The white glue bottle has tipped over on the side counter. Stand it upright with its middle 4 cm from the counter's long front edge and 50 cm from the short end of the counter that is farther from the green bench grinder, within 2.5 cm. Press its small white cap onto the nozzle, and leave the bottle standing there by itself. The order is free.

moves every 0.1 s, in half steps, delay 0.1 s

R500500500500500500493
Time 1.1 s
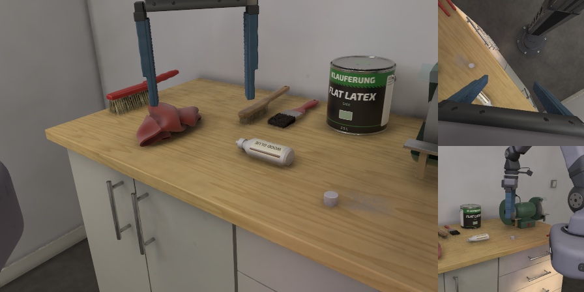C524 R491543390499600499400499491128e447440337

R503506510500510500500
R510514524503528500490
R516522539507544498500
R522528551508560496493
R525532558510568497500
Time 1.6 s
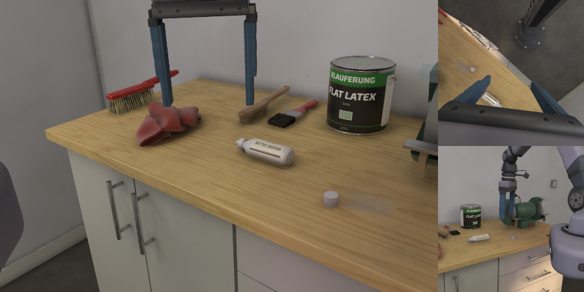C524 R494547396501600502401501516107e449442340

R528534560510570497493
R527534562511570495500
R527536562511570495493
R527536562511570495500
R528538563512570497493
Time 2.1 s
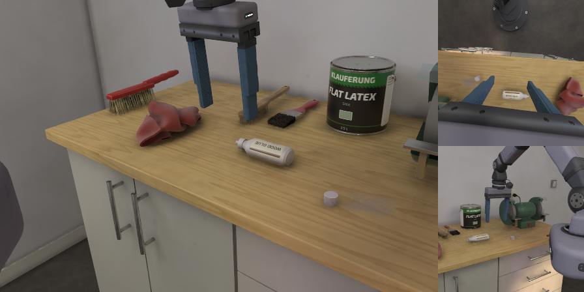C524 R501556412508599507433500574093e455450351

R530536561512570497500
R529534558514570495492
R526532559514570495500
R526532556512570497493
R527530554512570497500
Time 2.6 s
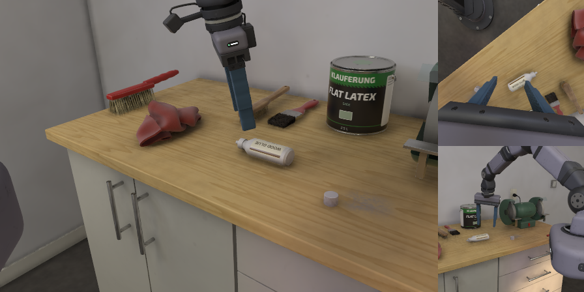C524 R508565427517598509486493599078e459462363

R527528552512570497500
R525524548512568497500
R521524543512564497500
R518522530512550497500
R513522519508536499500
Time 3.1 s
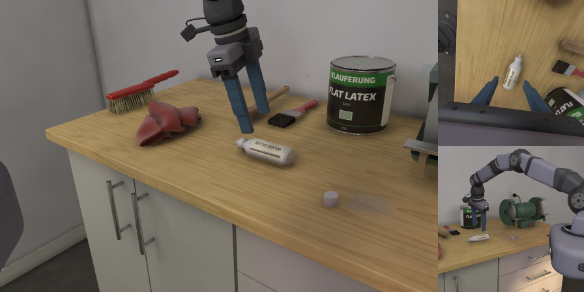C524 R515574441525597505552482583071e461480374

R509514511506520499500
hold
hold
hold
hold
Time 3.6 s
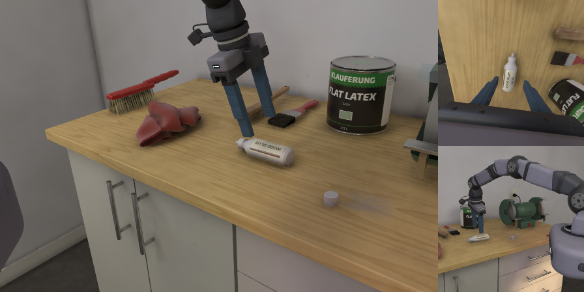C524 R517576443526596505562479575071e462486376

R500504500500500500495
R507520498
R511540495500500500495
R514554498
R513556502
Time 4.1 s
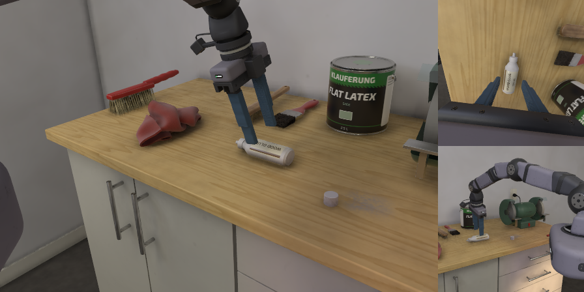C524 R518582443526596505562479575061e463488376

R509548501
R506534502500500500495
R504518501
R503510500
R500506500
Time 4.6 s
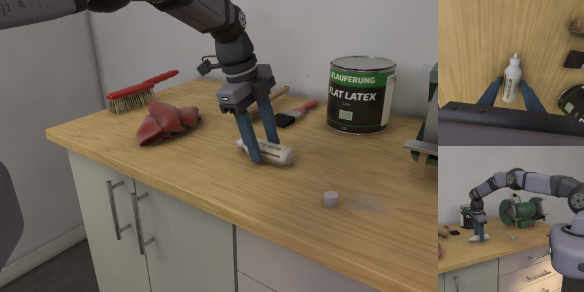C524 R520592443526596505562479575056e465498378

hold
hold
hold
R500498500500500500494
hold
R500500500500500500494
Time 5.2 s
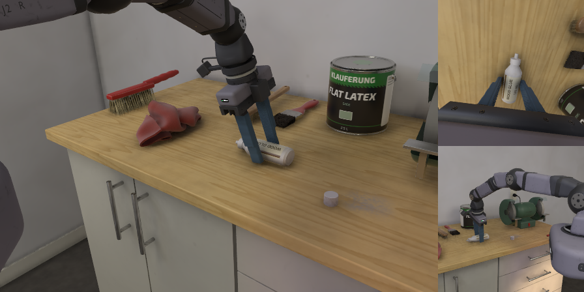C524 R520592443526596505562479575050e465498378

hold
R500500500500500500494
hold
R497494500502500501500
R493480500502498507500
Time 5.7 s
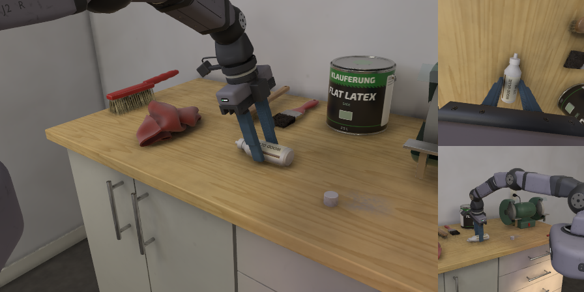C524 R520592443526596505562479575044e465498378

R481462496509496521500
R460450491518494543500
R441446486528492557500
R429452485533494564500
R423462483536496566500
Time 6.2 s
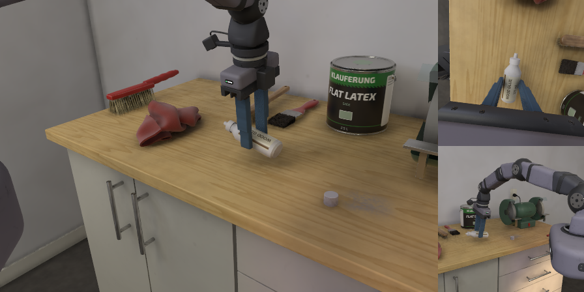C524 R512583441498598518564487576043e470486371

R420470481539498565500
R420476477541500562500
R420480471544502562500
R423488466546502559500
R429496465549502558500
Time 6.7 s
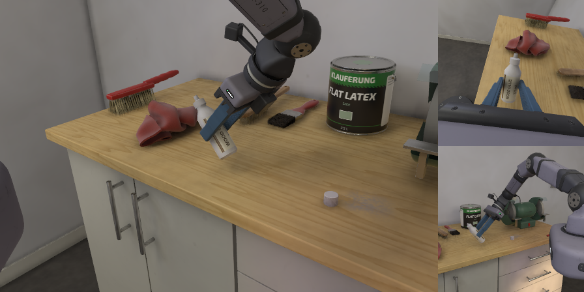C524 R490575436447568550568498573043e480482359

R442504468546502553500
R458516469537502542500
R474522478526502526500
R485518489513502512500
R495512496
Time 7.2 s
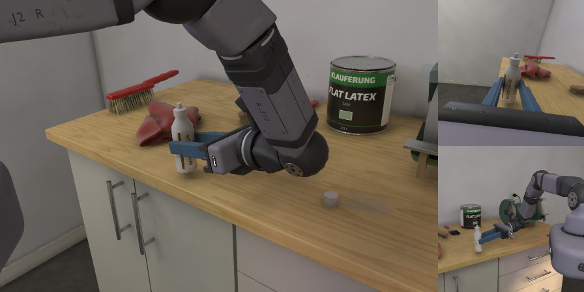C524 R477577428430520569570500571043e489500355

hold
hold
hold
R500502500
R500506500
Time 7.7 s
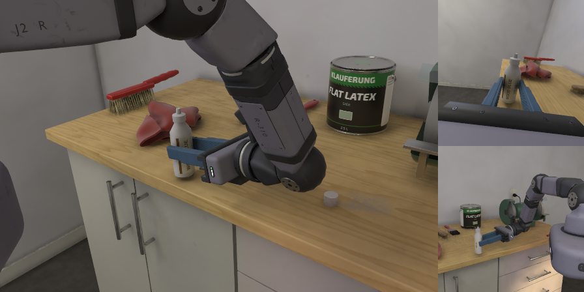C524 R476579427430518569571500571043e490503354

R500510500
R500510500502500501500
R498510499
R500500500
hold
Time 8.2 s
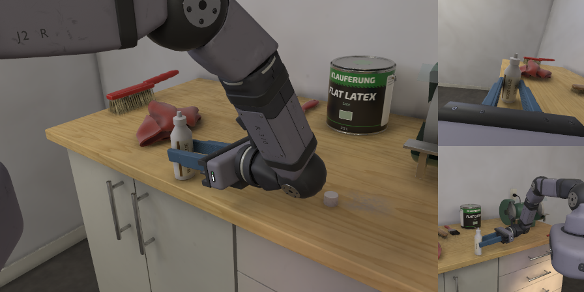C524 R476580427430516570570499571043e490505355

hold
hold
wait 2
R500500500500500500536
hold
hold
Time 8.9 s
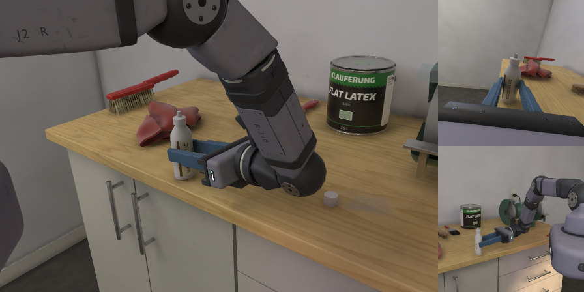C524 R476580427430517570570500571043e490505355

hold
R501500498498500499500
R510498490496498495500
R524498480492494487500
R550500469482488470500
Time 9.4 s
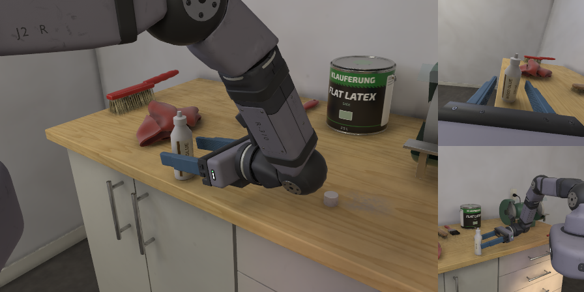C524 R477580427430519569570499571079e490504354

R573502461470484453500
R591504457465480442500
R599508456465478440496
R609506456463478438500
R616502453463478438494
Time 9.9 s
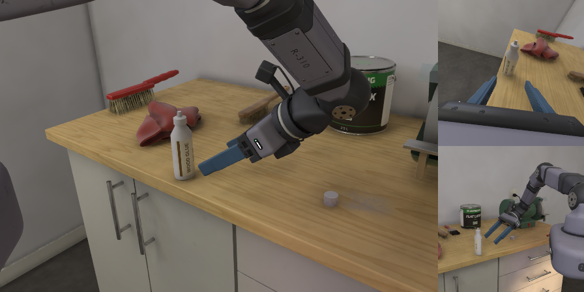C524 R497581416438563548556492583079e489489351

R624494452465478440494
R627488451466478438500
R623486454468480442494
R609484459472482447500
R581492470478486459495
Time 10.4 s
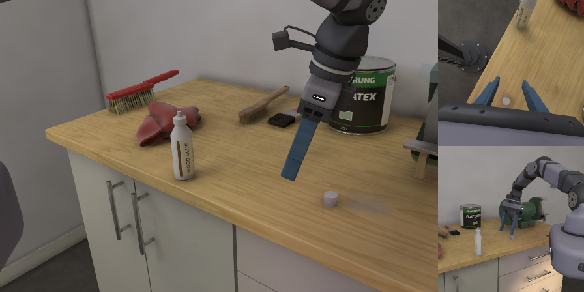C524 R530579403478597513533495594063e486485353

R551500481486490472500
R524506490492494484500
hold
hold
hold
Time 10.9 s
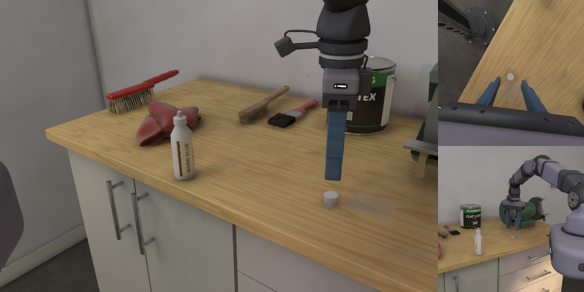C524 R543578398500600500525500597058e484483355

hold
R501522498500500500496
R502544497
R502556497500500500494
R503556500
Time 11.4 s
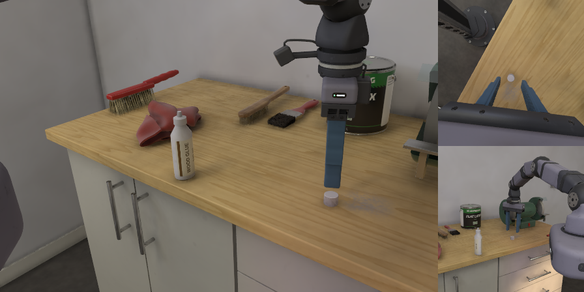C524 R543581398500600500525500597058e485485356

R502546501500500500497
R500532500
R500520500
R500512500
hold
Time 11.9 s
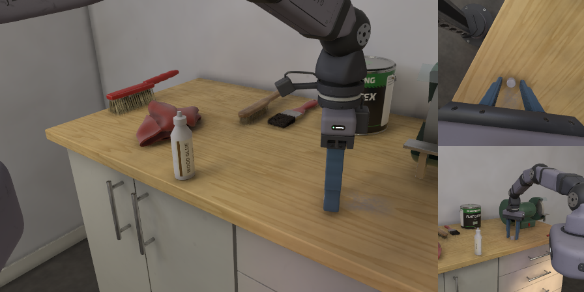C524 R543593397500600500525500597050e486492357

hold
hold
R500500500500500500460
R500500500500500500460
R500500500500500500468
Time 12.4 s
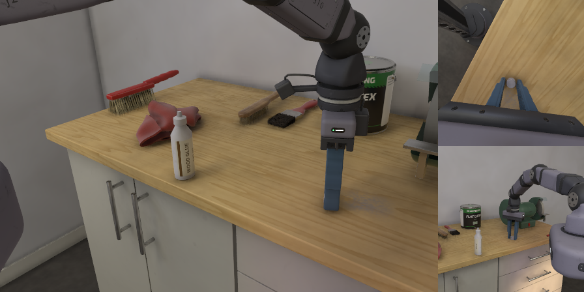C524 R544594398500600500525500597024e486493357

hold
R496494502500498500500
R490482503500494500500
R473464513500482500500
R448444524500464500500
R425434535500450497500
